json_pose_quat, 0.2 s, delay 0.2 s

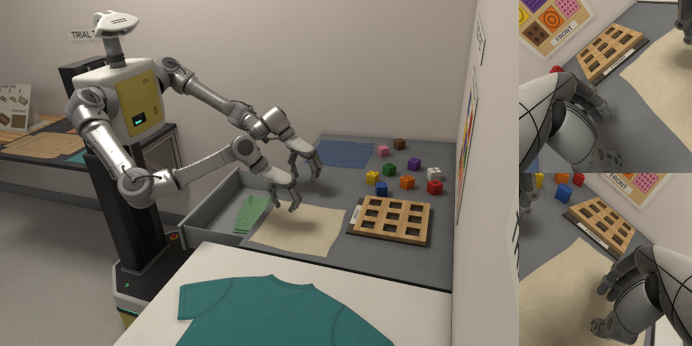R 778 -169 853, 2 1 -100, 99 10 2, 32, tips 15 26 134, 25 75 135, 6 75 135, -11 75 131. L 778 21 854, 2 0 -100, -99 10 -2, 49, tips 13 -18 134, 25 -83 135, 7 -83 135, -11 -84 131. Base. Camera 1200 -1124 1528, -41 78 -47, 91 41 -11
{"right": {"position": [0.778, -0.169, 0.853], "rotation": [0.004, 0.669, 0.743, 0.010], "gripper": 0.032, "thumb": [0.015, 0.026, 0.134], "index": [0.025, 0.075, 0.135], "middle": [0.006, 0.075, 0.135], "ring": [-0.011, 0.075, 0.131]}, "left": {"position": [0.778, 0.021, 0.854], "rotation": [0.004, -0.670, 0.742, -0.007], "gripper": 0.049, "thumb": [0.013, -0.018, 0.134], "index": [0.025, -0.083, 0.135], "middle": [0.007, -0.083, 0.135], "ring": [-0.011, -0.084, 0.131]}, "base": [0.000, 0.000, 0.000]}

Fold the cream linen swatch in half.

{"right": {"position": [0.778, -0.166, 0.854], "rotation": [0.005, 0.669, 0.743, 0.008], "gripper": 0.033}, "left": {"position": [0.778, 0.024, 0.854], "rotation": [0.003, -0.670, 0.742, -0.008], "middle": [0.006, -0.083, 0.135]}, "base": [0.002, -0.014, 0.001]}
